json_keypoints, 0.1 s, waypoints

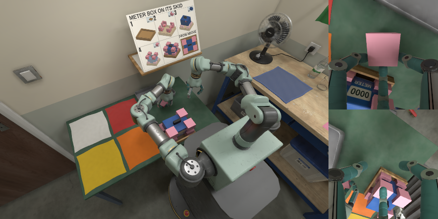R 487 -137 199, 0 0 -100, -100 1 0, 70, tips 0 -43 146, 38 21 146, -37 21 147. L 552 28 97, 2 0 -100, 80 -60 1, 38, tips 0 39 146, 33 -21 146, -3 -2 145. Base. Camera -45 387 993, 51 -29 -81, -50 -87 0
{"right": {"points": [486.8, -137.8, 319.5, 531.9, -137.8, 199.5, 441.6, -137.1, 199.5], "thumb": [0.0, -43.1, 146.4], "index": [37.8, 21.4, 146.4], "middle": [-37.2, 21.4, 146.6]}, "left": {"points": [549.3, 27.6, 217.5, 575.2, 10.7, 97.9, 528.5, 45.6, 97.1], "thumb": [0.0, 39.2, 146.2], "index": [33.0, -21.0, 146.1], "middle": [-2.7, -1.7, 144.7]}, "base": [0.0, 0.0, 0.000]}

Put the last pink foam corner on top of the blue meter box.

{"right": {"points": [486.7, -137.9, 319.5, 531.6, -138.5, 199.5, 441.9, -136.8, 199.5], "thumb": [0.0, -42.8, 146.4], "index": [37.2, 22.1, 146.4], "middle": [-37.0, 21.1, 146.5]}, "left": {"points": [543.4, 36.6, 223.1, 564.3, 27.6, 103.4, 526.9, 47.7, 102.8], "thumb": [0.0, 34.4, 145.2], "index": [30.0, -17.0, 144.9], "middle": [-1.0, -0.7, 143.7]}, "base": [0.7, 0.1, -0.001]}
